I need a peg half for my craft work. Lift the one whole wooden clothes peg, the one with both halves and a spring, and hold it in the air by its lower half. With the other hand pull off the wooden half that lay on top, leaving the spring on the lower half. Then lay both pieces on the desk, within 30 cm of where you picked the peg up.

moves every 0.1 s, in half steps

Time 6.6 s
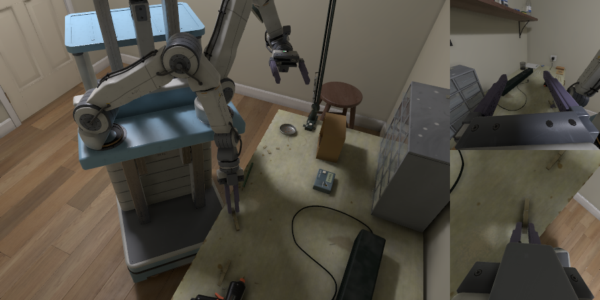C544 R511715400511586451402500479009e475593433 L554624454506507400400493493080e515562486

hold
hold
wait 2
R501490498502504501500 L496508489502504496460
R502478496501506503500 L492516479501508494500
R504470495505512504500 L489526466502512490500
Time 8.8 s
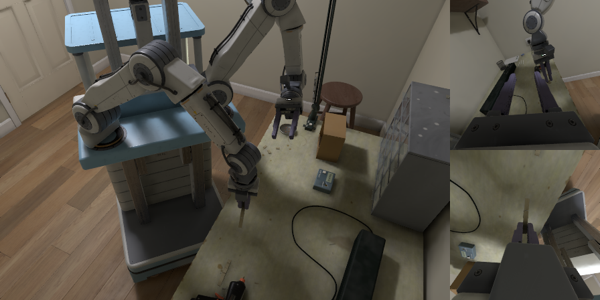C544 R518694390508598518403504524009e463586406 L545652419472520406410528533040e537570475

R515470481539514467500 L481550439505520480500
R515470481538514464500 L481548439506520481500
R514470482534516463500 L481548441506520481500
R514470482531516461500 L480546443506520481500
R514470482529516460500 L482544443504520482500
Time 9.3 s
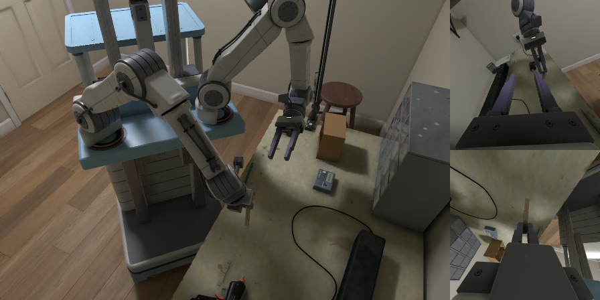C544 R521689387532586540408518536009e457586397 L541661407462528412420537546040e543573465

R515470481527518459500 L479544444504520482500
R513472480525520459500 L479542444504520482500
R513472482521520457500 L478540446505520480500
R513472482517522457500 L479536449505518480500
R513470482515524456500 L477534453504518482500
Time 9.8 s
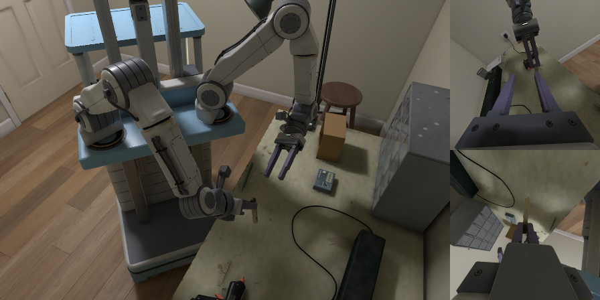C544 R524683383559566547421534551009e451588390 L537669396454536419432545558040e545576454

R512472483512526459500 L479530458503516484500
R511474485507524464500 L480526462504516486500
R510478487503522469500 L482522466503512488500
R508480488500520476500 L482520468502508490500
R504486491500514485500 L482518472
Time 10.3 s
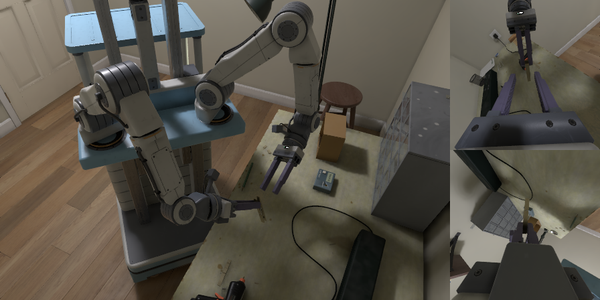C544 R526678381580546539441548565009e449588387 L534675388450542424443550565040e544578446

L484516477
L488510484500502500500
R500500500
L497502497
hold
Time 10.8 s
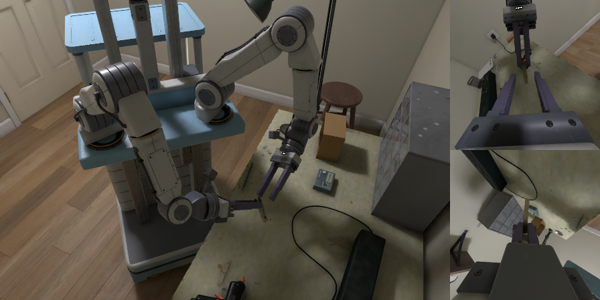C544 R526677380582544536444550567009e448588387 L532677385450543425444550566040e544579443

hold
hold
L496502494503498499486
L491506487
L487508481
L487510481
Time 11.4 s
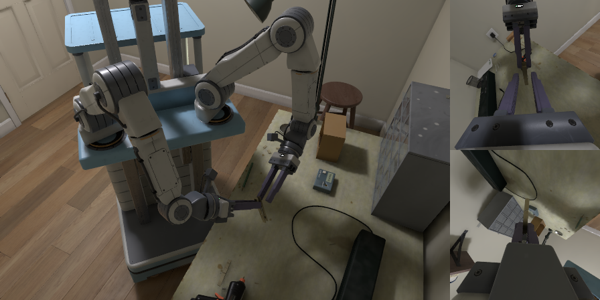C544 R526677380582544536444550567009e448588387 L530678383450544425444550566026e544579441

L488510484502500501500
L491508487
hold
hold
L499500497
hold
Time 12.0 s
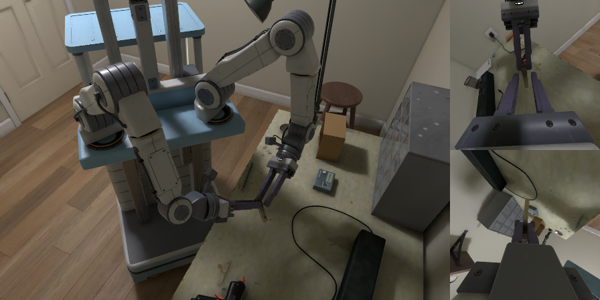C544 R526677380582544536444550567009e448588387 L529679381450544426444549567026e543580439

L500500500500500500474
L500500500
hold
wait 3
R497496501501498498500
R494490504502498496500
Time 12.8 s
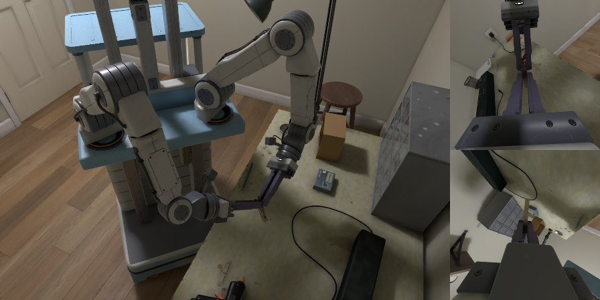C544 R526677380582544536444550567009e448588387 L529679381450544426444549567009e543580439

R494488504
R493486506502496495500
R494488504505496494500
R494490499506494492500 L503504499501498498500
R494496495509492489500
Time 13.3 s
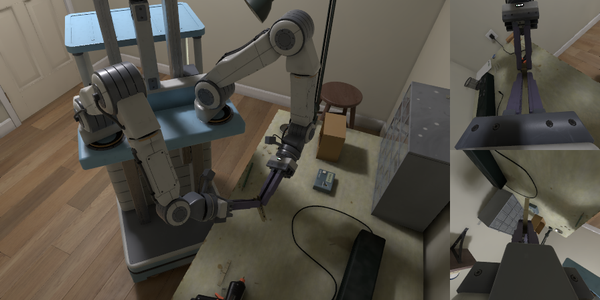C544 R525676380583541538444550567009e448588387 L528678381449543426444549567009e543580439

R493500490511488485500 L505506498
R493504490511488485500
R493504490510490487500
hold
R495502496
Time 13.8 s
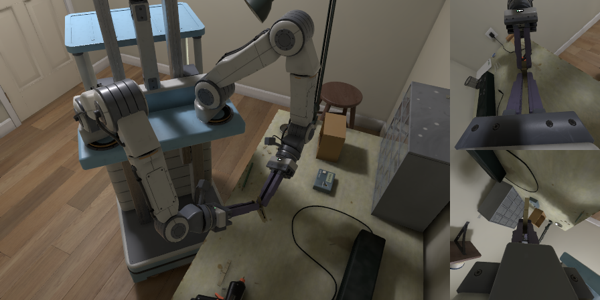C544 R525677379583532546444550566009e449594381 L529679381450544425444549567009e543580439

hold
R496500498501500498500
hold
hold
R499500497494488504500
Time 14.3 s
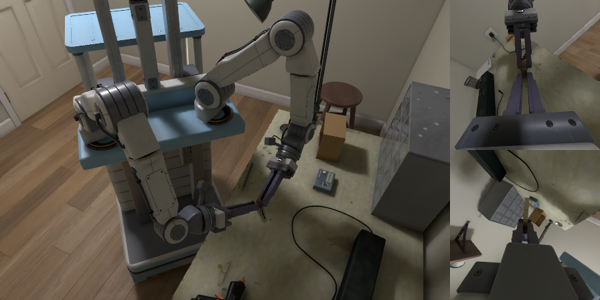C544 R524677379583531546444550566009e449595380 L529679381450544425444549567009e543580439

R499500497487476509500
R499500497481466513500
R498502499477462516500
R496504500477462516500
R492506503480464515500
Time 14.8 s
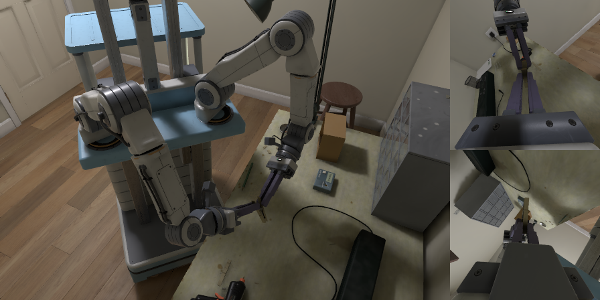C544 R524677379568544559427552545009e450596381 L529679381451544425443549566009e543580439

R489508506486474511500
R488510508
R486512511
R485512515499496502500
R483514519
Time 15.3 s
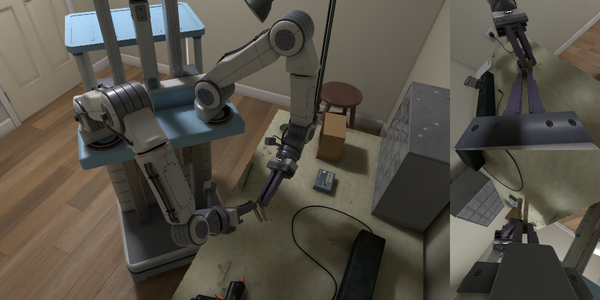C544 R522679381561549562422551536009e451596382 L529679381450544425444549567009e543580439

R482514520
R486512516
hold
hold
R499500502
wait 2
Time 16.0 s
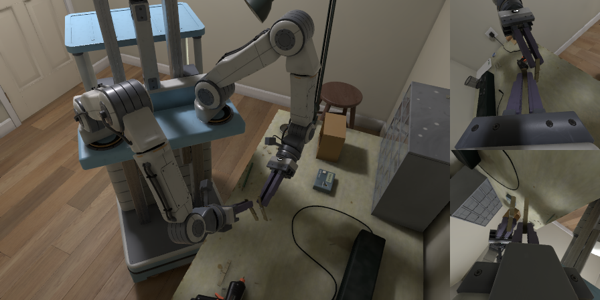C544 R520681383560549562422551535009e451595382 L529679381450544425444549567009e543580439

R495504498492494499500 L505500502501506492500
R487510494485488495500 L510502502503510484500
R484512493475480493500 L512502503507518475500
R484516493469476491500 L510504502508524468500
R486516492465472491500 L510506502510528463500
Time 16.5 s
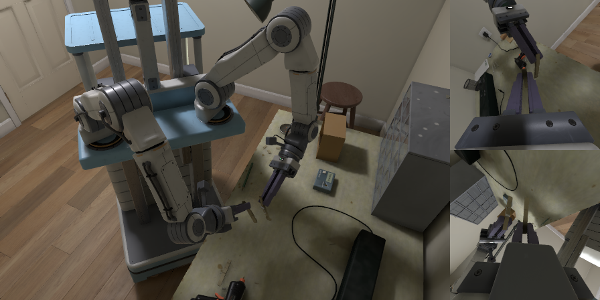C544 R518683382557554562421557523009e451595382 L530679381450552431455553572009e540578439

R488520492461470489500 L508508501511530461500
R487522490458468490500 L510508502511532461500
R487524490458468490500 L508508501511532461500
R488526488458468490500 L510510502510532458500
R488528488458468490500 L510512502510532458500
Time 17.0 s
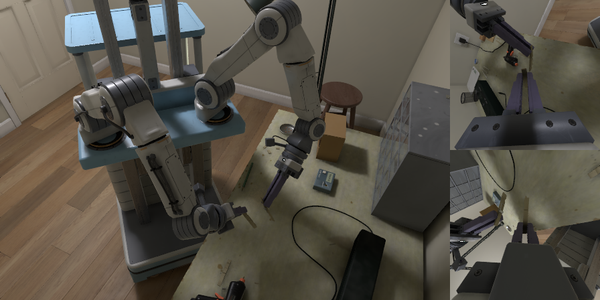C544 R516687380549566557424565490009e451593384 L532681382453570446486555583009e533573439

R488528488459468488500 L511514500510532458500
R488530488459468488500 L511514500509530460500
R488532488459468488500 L511516500509530460500
R488534488458468490500 L511518500509532460500
R489534486458468490500 L511518500510532458500
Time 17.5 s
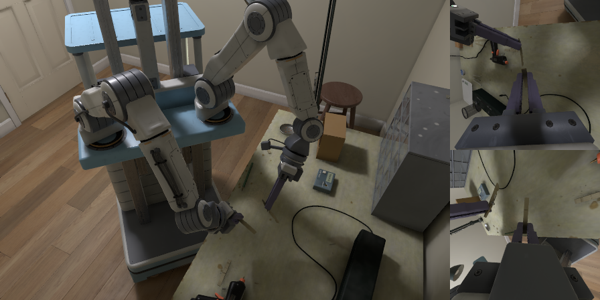C544 R514693378544576548434564460009e452591386 L534684382463583459515549586009e527570437

R489534486460468491500 L510520502509532460500
R489536486460468491500 L510522502509532460500
R491536487458468490500 L510524502509534460500
R491536487458468490500 L511524500508534462500
R491536487459468488500 L511526500506536461500
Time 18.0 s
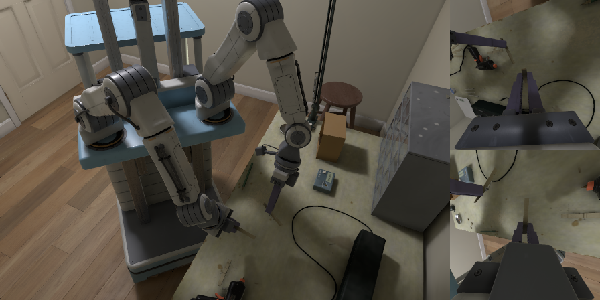C544 R511700375541585534453551428009e453590388 L536689383481594473549533581009e521570434

R492536488459468488500 L513528501506536463500
R492536490458468490500 L513530501504536462500
R492534490458468490500 L513530501503536464500
R493534490460468491500 L511532500503538464500
R493532490463470490500 L511536500502540466500
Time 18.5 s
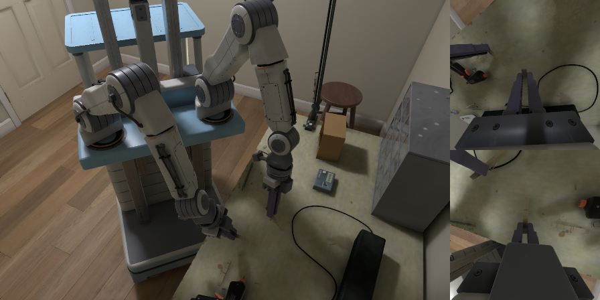C544 R510707373542589519474531409009e454590390 L539695383499598479573515566009e518571430

R494530493465472491500 L513538501500540467500
R496526494467474492500 L513540501498542471500
R495524496468476492500 L514542502495542472500
R495520496474480495500 L512542503493540477500
R497516497480484495500 L510538502493534481500
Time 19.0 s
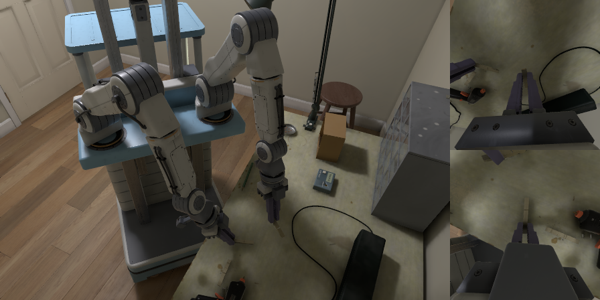C544 R509713372546589507492511401009e456591391 L541703383513596476590499543009e519574424

R496512498484486497500 L508536501491532487500
R498510499486488496500 L509540500486532492500
R498510499486488496500 L509544500481534494500
R500514500488490497500 L506544501478532499500
R501518498 L504540502479528504500
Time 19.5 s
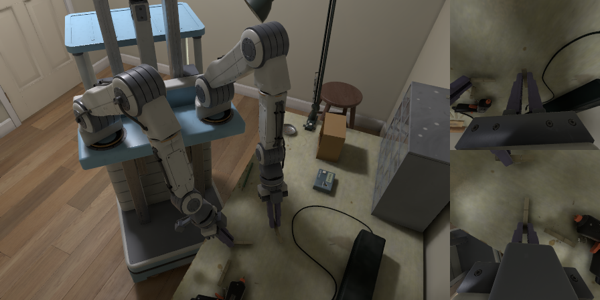C544 R509715371548588502501502400009e457592391 L543711383513592464597495522009e526580420

R501516498495496498500 L502536501482520505500
L502532501489512506500
R498504499 L500524500493506506500
R498502499500500500500
hold
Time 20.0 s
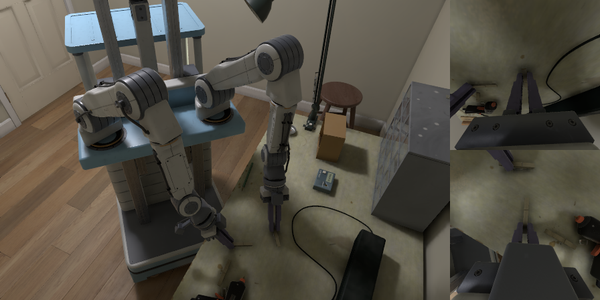C544 R509717371548587501503499400009e458593390 L543717383506589456599500514009e534587419

R500500500
hold
hold
R500500500500500500516 L500500500501500498516
hold
hold
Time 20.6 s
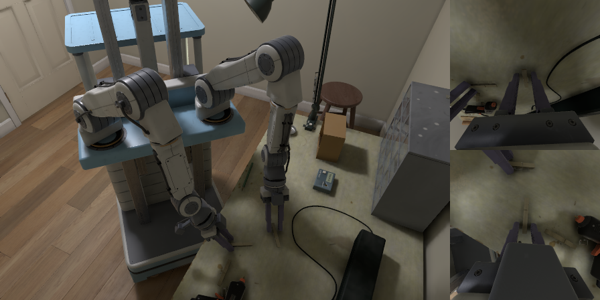C544 R509717371548588501502499400025e458593390 L543717383506589455599500514025e534587418

L500500500500500500500
R499492502 L499494502
R497476501 L501476503
R495454502 L499454506
R489432500 L500432511
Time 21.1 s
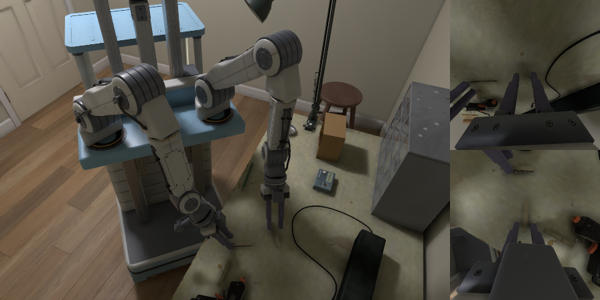C544 R508713371548588501502499400025e456591391 L543713384506589455599500514025e533584420

R482416501 L497416516
R476406500 L497404521
R473404501 L497402525
R474410499 L498410523
R478428499 L499428522
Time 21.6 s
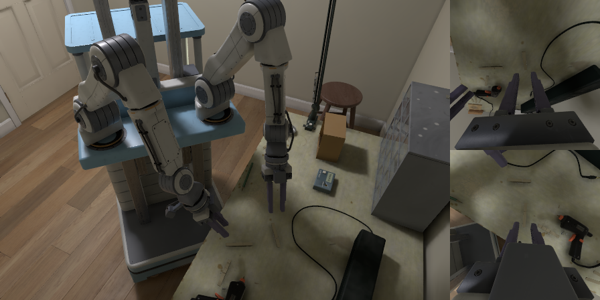C544 R504695371549587500502499400025e447578398 L543695388506589455599500513025e523570434

R487454501 L499454513
R493478501
hold
hold
hold
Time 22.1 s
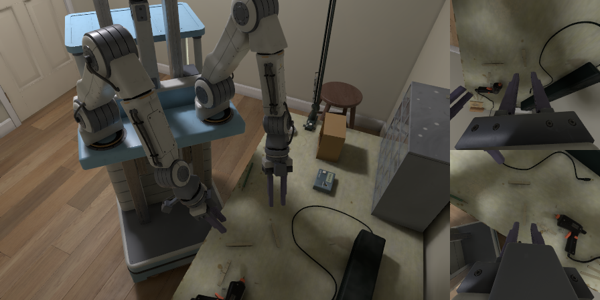C544 R503691371548588501502499400025e443575400 L543691389506589456599500514025e519566440

hold
hold
hold
hold
hold
